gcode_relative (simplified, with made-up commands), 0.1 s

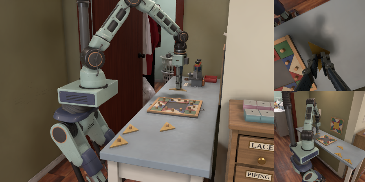R 422 317 74, 0 0 -100, 15 99 0, 12. Base. Camera 668 -1214 461, -30 92 -27, 95 31 0

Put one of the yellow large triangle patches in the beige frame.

G91 G1 X3.0 Y-8.9 Z-0.9 A0.2 B-0.3 C4.2 S0.0
